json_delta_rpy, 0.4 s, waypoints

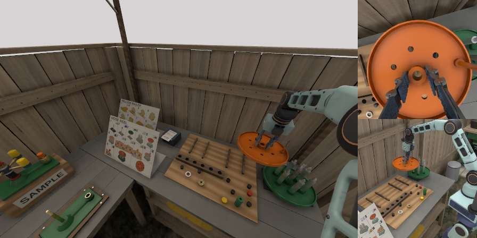R 628 127 249, 15 5 -99, 23 -97 -2, 39. Base. Camera -11 191 727, 64 52 -57, 63 -77 0

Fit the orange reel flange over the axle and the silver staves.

{"arm": {"position": {"x": 21.7, "y": -150.5, "z": 20.2}, "rotation": {"roll": -0.3, "pitch": -0.4, "yaw": 0.5}, "grip": 0.22}, "base": {"forward": 0.1, "left": 0.0, "turn_left": 0.0}}
